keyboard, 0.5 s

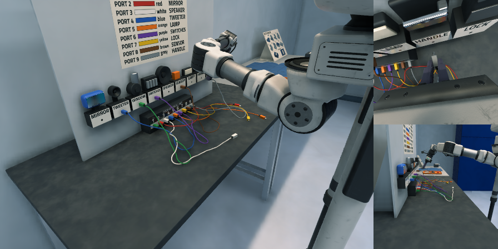R 111 332 1162, -36 88 29, 63 0 78, 12. Base. Camera 497, -2 47 88, 100 4 0

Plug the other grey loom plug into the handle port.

> a18 f1 w17 q1 x12
